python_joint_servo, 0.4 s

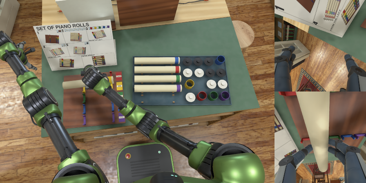R joints -45 41 70 -18 -72 -128, 582 282 118, -1 30 -95, -100 1 1, 37, tips 0 -27 144, 12 27 147, -12 26 146. L joints 31 71 28 0 -110 -15, 746 587 195, 49 8 -87, -83 -26 -49, 126, tips 0 75 145, 12 -74 147, -12 -74 147. Torso joints 608. Base. Camera 159 47 1194, 30 -3 -95, -12 -99 0
right.servo_j([-0.789, 0.723, 1.223, -0.314, -1.264, -2.240])
right.gripper.move(0.037)
right.move_thumb(0.000, -0.027, 0.144)
right.move_index(0.012, 0.027, 0.147)
right.move_middle(-0.012, 0.026, 0.146)
left.servo_j([0.535, 1.239, 0.482, 0.008, -1.911, -0.265])
left.gripper.move(0.126)
left.move_thumb(0.000, 0.075, 0.145)
left.move_index(0.012, -0.074, 0.147)
left.move_middle(-0.012, -0.074, 0.147)
torso.move(0.608)
base.move(0.000, 0.000, 0.000)

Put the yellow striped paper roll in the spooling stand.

right.servo_j([-0.804, 0.723, 1.116, -0.362, -1.169, -2.157])
right.gripper.move(0.022)
right.move_thumb(0.000, -0.011, 0.140)
right.move_index(0.012, 0.013, 0.143)
right.move_middle(-0.012, 0.013, 0.143)
left.servo_j([0.535, 1.239, 0.483, 0.009, -1.912, -0.265])
